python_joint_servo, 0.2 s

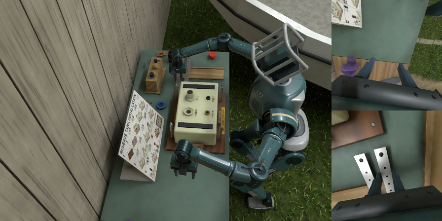R joints 81 43 -94 58 -90 78 -74, 575 -369 30, 0 0 -100, 100 -2 0, 27. L joints 122 68 -105 80 -81 107 -84, 451 468 292, 0 0 -100, -99 10 0, 64. Torso joints 307. Base. Camera 354 1143 1593, 14 -61 -78, -99 -12 -8
right.servo_j([1.411, 0.753, -1.642, 1.012, -1.571, 1.357, -1.284])
right.gripper.move(0.027)
left.servo_j([2.131, 1.184, -1.825, 1.400, -1.414, 1.870, -1.461])
left.gripper.move(0.064)
torso.move(0.307)
base.move(0.000, 0.000, 0.000)

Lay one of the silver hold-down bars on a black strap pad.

right.servo_j([1.458, 0.772, -1.637, 1.087, -1.578, 1.406, -1.145])
right.gripper.move(0.001)
left.servo_j([2.131, 1.186, -1.825, 1.401, -1.414, 1.870, -1.461])
